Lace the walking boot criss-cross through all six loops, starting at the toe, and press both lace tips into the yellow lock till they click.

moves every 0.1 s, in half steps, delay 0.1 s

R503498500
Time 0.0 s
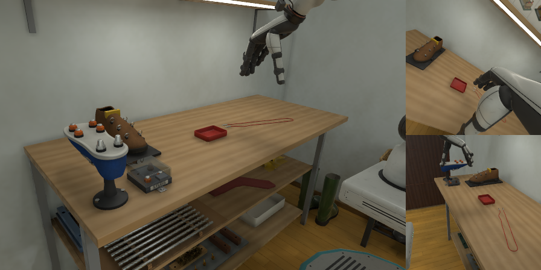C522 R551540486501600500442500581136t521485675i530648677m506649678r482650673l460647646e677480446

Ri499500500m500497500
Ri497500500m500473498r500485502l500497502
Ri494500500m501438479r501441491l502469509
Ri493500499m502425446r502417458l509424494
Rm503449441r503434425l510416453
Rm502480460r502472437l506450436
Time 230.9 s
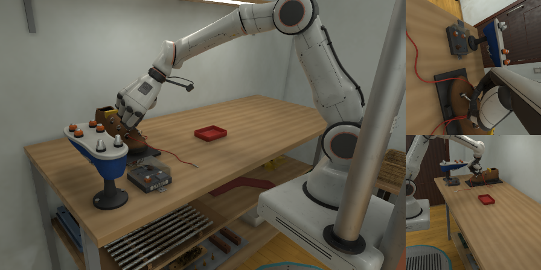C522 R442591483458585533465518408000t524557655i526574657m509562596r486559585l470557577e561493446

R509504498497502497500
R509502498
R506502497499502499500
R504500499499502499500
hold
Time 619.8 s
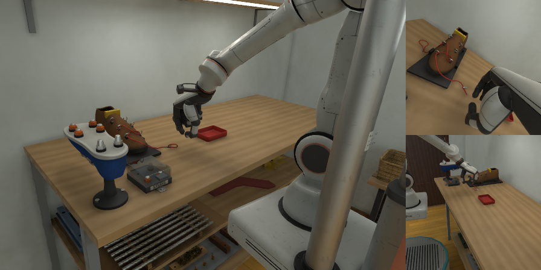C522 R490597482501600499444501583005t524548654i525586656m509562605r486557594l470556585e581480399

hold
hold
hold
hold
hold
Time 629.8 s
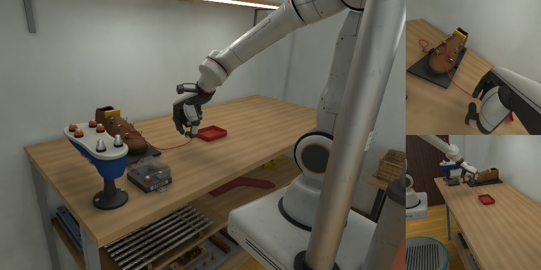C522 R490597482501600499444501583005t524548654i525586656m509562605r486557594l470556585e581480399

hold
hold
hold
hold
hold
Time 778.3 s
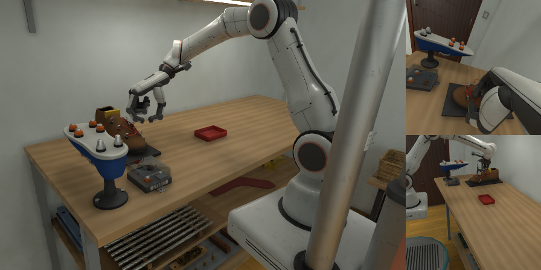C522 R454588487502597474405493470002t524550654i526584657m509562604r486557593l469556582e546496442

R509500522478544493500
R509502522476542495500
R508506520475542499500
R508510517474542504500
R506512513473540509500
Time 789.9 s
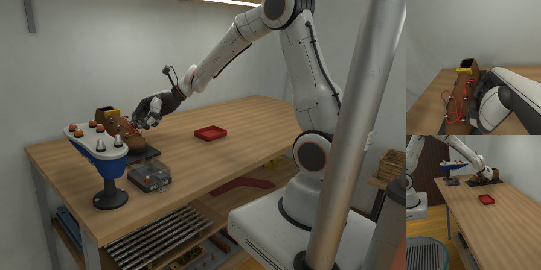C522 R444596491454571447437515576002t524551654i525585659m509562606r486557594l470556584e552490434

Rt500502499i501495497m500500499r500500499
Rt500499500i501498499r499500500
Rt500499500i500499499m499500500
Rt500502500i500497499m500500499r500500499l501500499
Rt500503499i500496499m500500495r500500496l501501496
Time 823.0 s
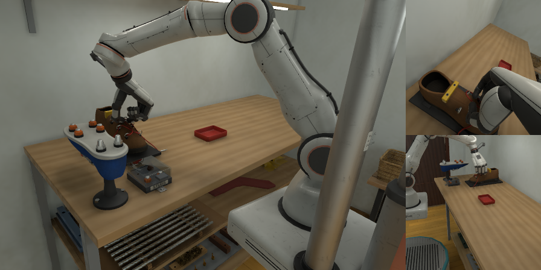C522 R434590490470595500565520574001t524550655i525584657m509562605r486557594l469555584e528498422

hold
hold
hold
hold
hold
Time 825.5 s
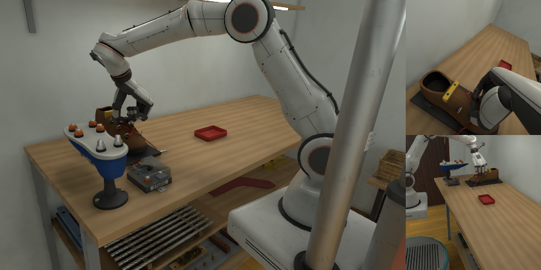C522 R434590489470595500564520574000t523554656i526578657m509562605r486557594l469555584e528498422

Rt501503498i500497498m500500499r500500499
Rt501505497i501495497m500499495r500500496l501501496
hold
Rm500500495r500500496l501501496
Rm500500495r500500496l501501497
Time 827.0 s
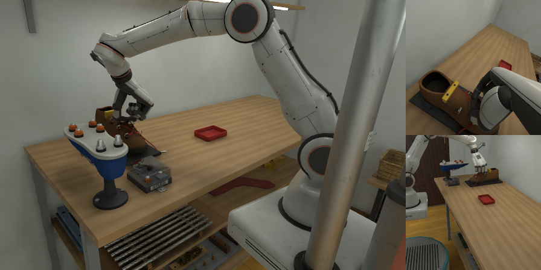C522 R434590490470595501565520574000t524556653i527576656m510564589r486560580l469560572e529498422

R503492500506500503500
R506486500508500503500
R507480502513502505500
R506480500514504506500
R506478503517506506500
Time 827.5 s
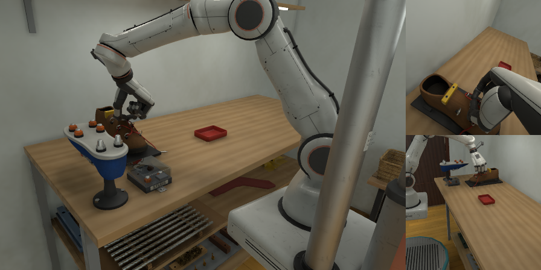C522 R434587490467594509565516574000t524557653i527576656m510564589r485561579l469560572e532495419

R505478506520510504500
R507480507521512502500
R508484509521516502500
R512486511518518502500
R515490511517518501500t501503499
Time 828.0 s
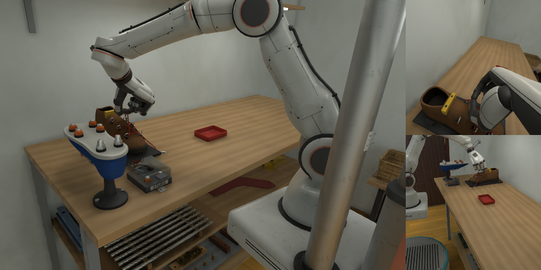C522 R436582493466589529573506569000t523556654i527575656m510564589r485561579l469560572e531495417

R514492509513516499500
R510496508509512498500
hold
Rt502503499i500498500
hold
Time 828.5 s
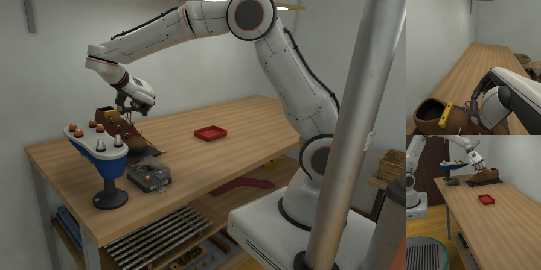C522 R438581495470587540579500561000t523557654i527574655m510564589r485561579l469560572e529496416

hold
Rt502504498i501498499
hold
hold
Ri500498499
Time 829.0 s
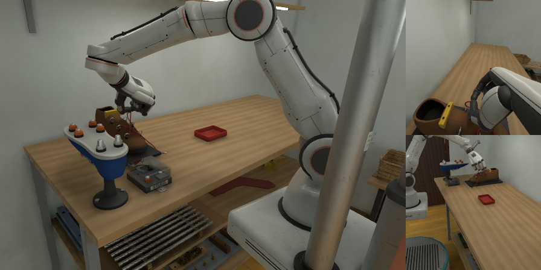C522 R438581495470587540579499561000t523557654i527573655m510564589r485561579l469560572e529496416

hold
hold
hold
hold
hold
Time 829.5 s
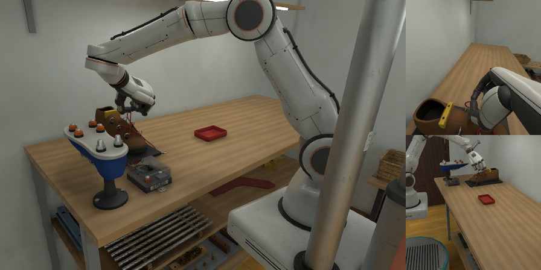C522 R438581495470587540579499561000t523557654i527573655m510564589r485561579l469560572e529496416

hold
hold
hold
hold
R504494499
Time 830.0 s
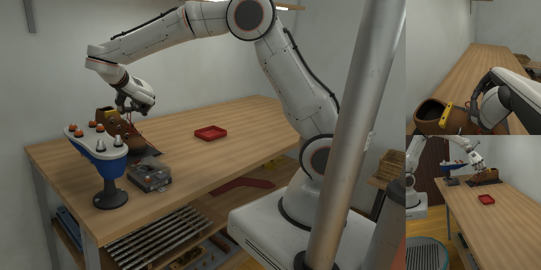C522 R438581495470587540579499561000t523557654i527573655m510564589r485561579l469560572e529496416

R506494495497498500500
R508492488496494498500
R508494482494492497500
R507496478492488497500
R505498476492484497500
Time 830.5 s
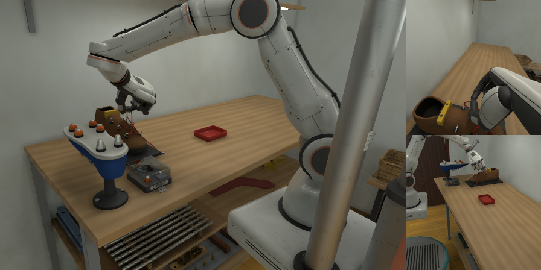C522 R439581492469588536576500565000t523557654i527573655m510564589r485561579l469560572e532494415

R504498478489482497500
R500504479487480495500
R497506484486480494500
R495508486486484494500
R493508490486486494500
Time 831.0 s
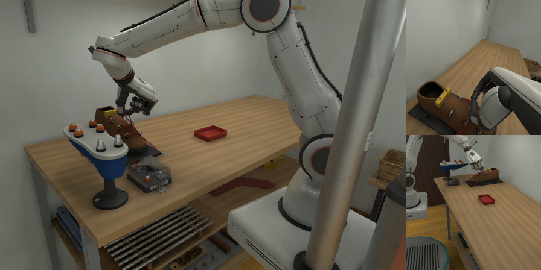C522 R438582486469593520564504577000t523557654i527573655m510564589r485561579l469560572e536492415

R493512493486488494500
R494512497487492495500
R496510498490494495500
R497508497493494495500
R499504499494496497500
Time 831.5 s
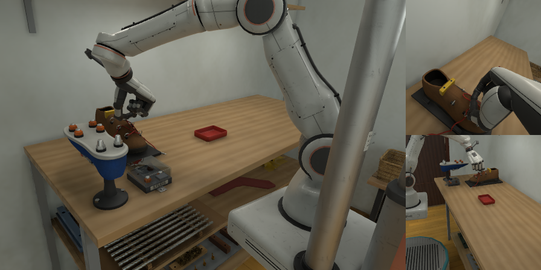C522 R436586484473596507558510581000t523557654i527573655m510564589r485561579l469560572e533494417

hold
hold
R501498499
hold
hold
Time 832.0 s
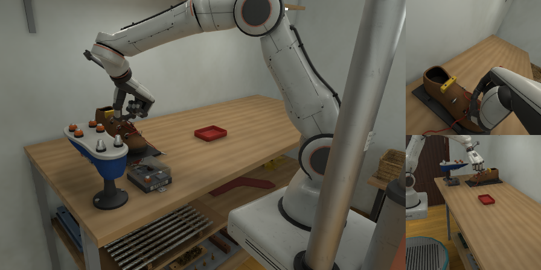C522 R436587484474597505557511582000t523557654i527573655m510564589r485561579l469560572e532494417

hold
hold
hold
hold
hold
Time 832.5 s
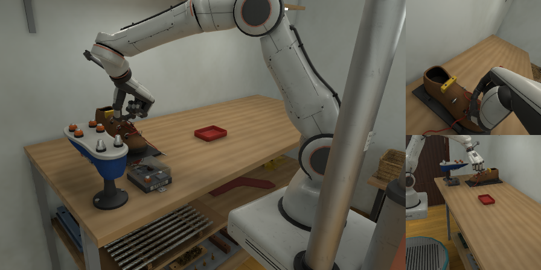C522 R436587484474597505557511582000t523557654i527573655m510564589r485561579l469560572e532494417

hold
hold
hold
hold
hold
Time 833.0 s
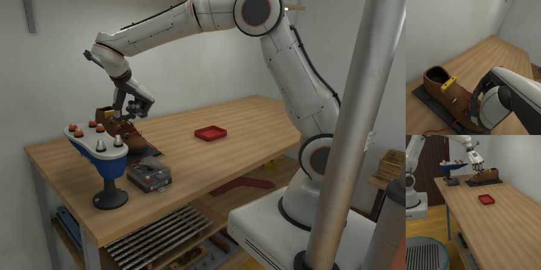C522 R436587484474596505557511582000t523557654i527573655m510564589r485561579l469560572e532494417

hold
hold
hold
hold
hold
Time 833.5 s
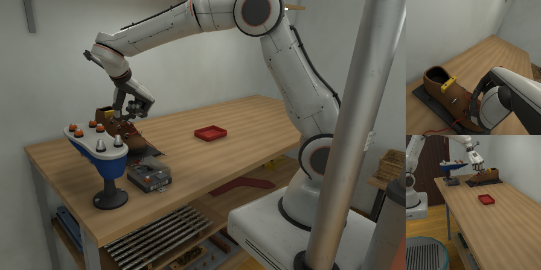C522 R436587484474596505557511582000t523557654i527573655m510564589r485561579l469560572e532494417

Rt502501499i500501500m500500503r500499502l501499502
Rt501496500i499506501m499500506r500498505l501497507
Rt501493500i499510501m499496511r500497512l502496509
Rt500493501i499508501m500498511r500498507l501498509
Rm500500508
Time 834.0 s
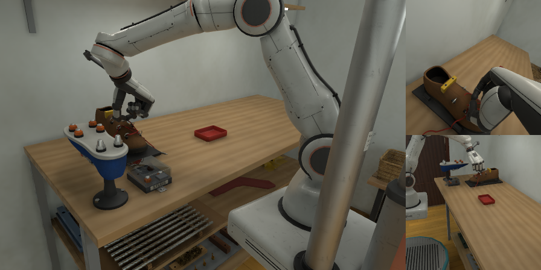C522 R436587484474596505557511582000t525552654i526581656m509561599r486558589l470556580e532494417

Rm500500503r500500503l500500503
Rm500501502
Rr500500503
R504492499
R504488499
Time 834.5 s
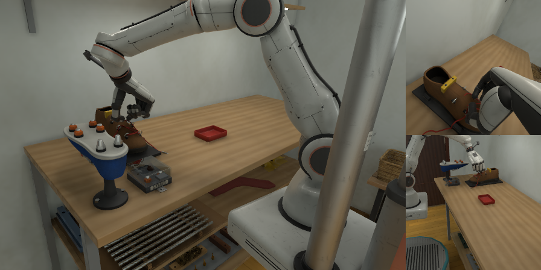C522 R436586484474597505557511582002t524549655i526584657m509562605r486557593l470555585e533494417

R510482499501498501500r500500501
R517480501501494501500
R530482503503490503500
R541488506505486506500
R550496511505484509500
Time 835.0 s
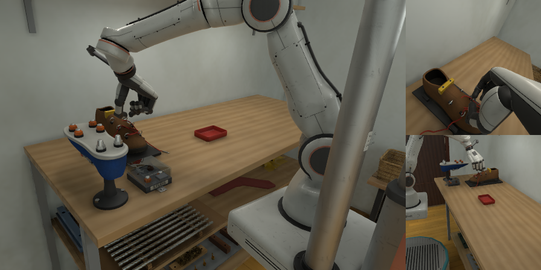C522 R440583484472596506552510585002t524549655i526584657m509562605r486557594l470555585e541489415

R557502513507482510500
R556510511507482510500
R553514508507484507500
R549520509505486506500
R546522509504486504500
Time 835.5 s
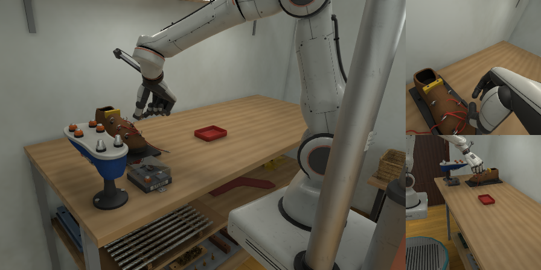C522 R454585487463593505536509593002t524549655i526584657m509562605r486557594l470555585e558483411

R542522508506488503500
R538520506506490503500
R528516504503492503500
R518508502503494503500
R510504502
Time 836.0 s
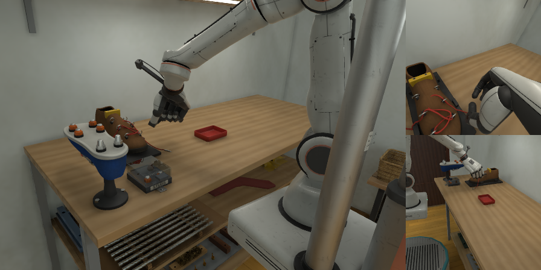C522 R463591489459591504525507597002t524549655i526584657m509562605r486557594l470555585e565481409

hold
hold
hold
hold
hold
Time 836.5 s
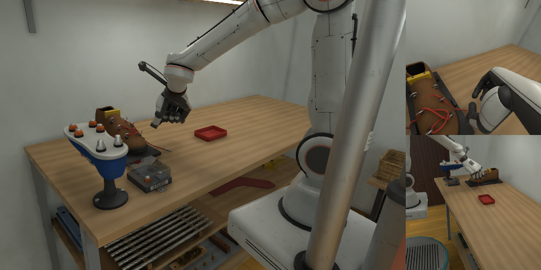C522 R463591489459591504525506597002t524549655i526584657m509562605r486557594l470555585e565481409

hold
hold
hold
hold
hold
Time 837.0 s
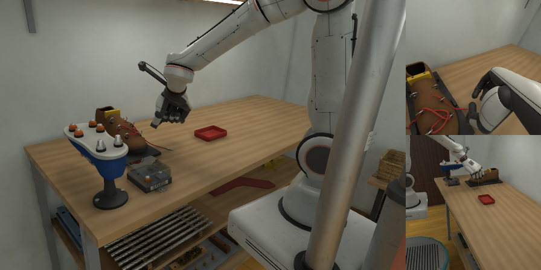C522 R463591489459591504525506597002t524549655i526584657m509562605r486557594l470555585e565481409

hold
hold
hold
hold
hold
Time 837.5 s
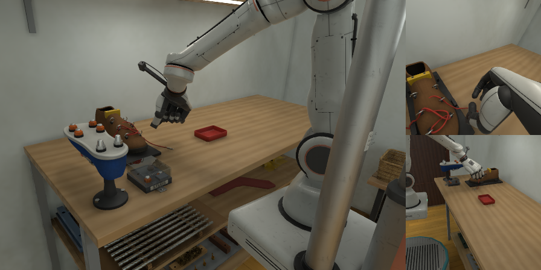C522 R463591489459591504525506597002t524549655i526584657m509562605r486557594l470555585e565481409

hold
hold
hold
hold
hold
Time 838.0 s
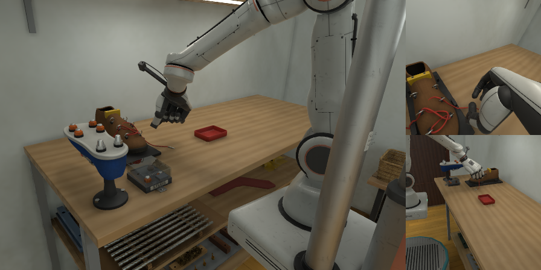C522 R463591489459591504525506597002t524549655i526584657m509562605r486557594l470555585e565481409

hold
hold
hold
hold
hold
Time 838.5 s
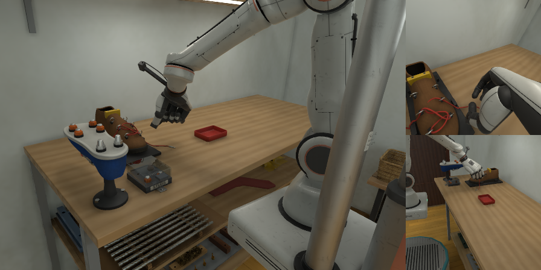C522 R463591489459591504525506597002t524549655i526584657m509562605r486557594l470555585e565481409

hold
hold
hold
hold
hold
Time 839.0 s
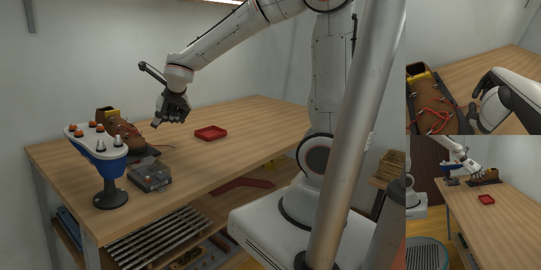C522 R463591489459591504525506597002t524549655i526584657m509562605r486557594l470555585e565481409

hold
hold
hold
hold
hold
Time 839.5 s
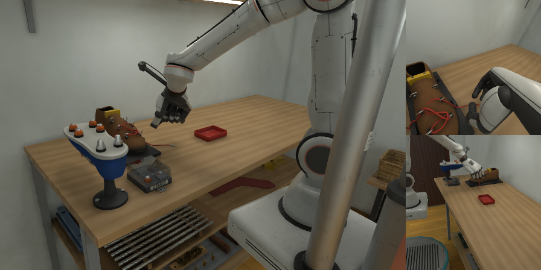C522 R463591489459591504525506597002t524549655i526584657m509562605r486557594l470555585e565481409

hold
hold
hold
hold
hold
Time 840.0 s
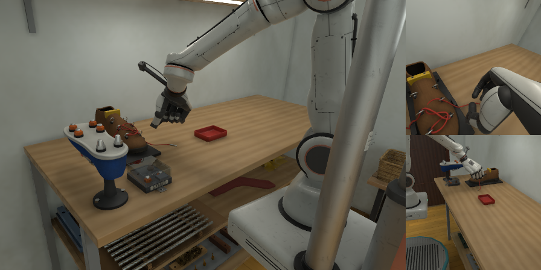C522 R463591489459591504525506597002t524549655i526584657m509562605r486557594l470555585e565481409

hold
hold
hold
hold
hold
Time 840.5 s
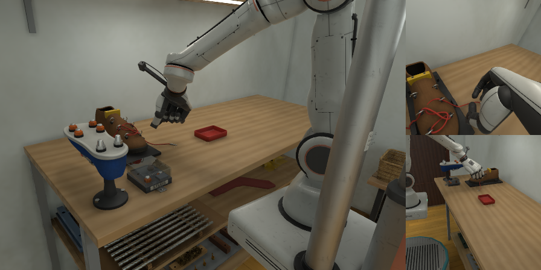C522 R463591489459591504525506597002t524549655i526584657m509562605r486557594l470555585e565481409

hold
hold
hold
hold
hold
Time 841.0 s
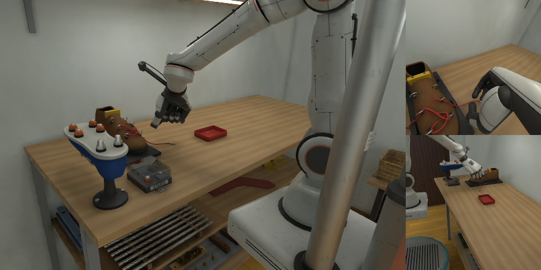C522 R463591489459591504525506597002t524549655i526584657m509562605r486557594l470555585e565481409

hold
hold
hold
hold
hold
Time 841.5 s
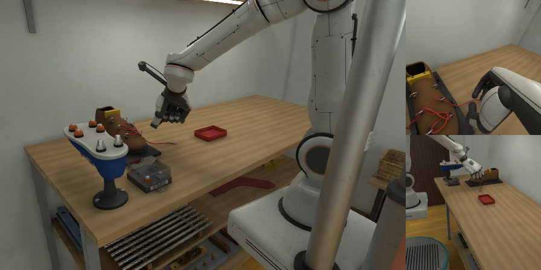C522 R463591489459591504525506597002t524549655i526584657m509562605r486557594l470555585e565481409

hold
hold
hold
hold
hold
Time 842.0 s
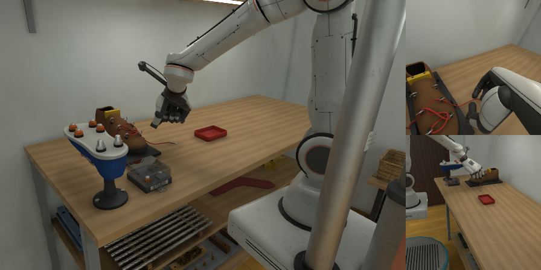C522 R463591489459591504525506597002t524549655i526584657m509562605r486557594l470555585e565481409

hold
hold
hold
hold
hold
